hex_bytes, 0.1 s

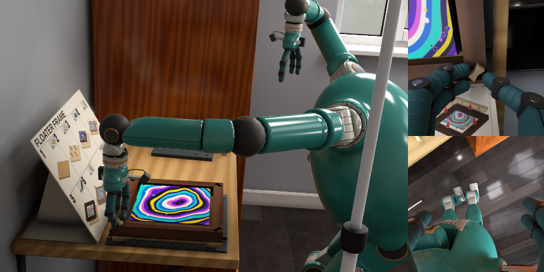R 316 453 1791, 0 100 0, 49 0 87, 113, tips 0 -65 145, 12 64 147, -12 65 146. L -181 670 1140, 0 100 4, -18 4 -98, 14, tips 0 16 146, 12 -15 147, -12 -15 146. Base. Camera 736, 2 36 93, 100 -5 0

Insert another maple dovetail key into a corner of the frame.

8008008008008008001BD8008008008008008008008008008007FF7D9800800800E3A800800800800800800800800800800800800
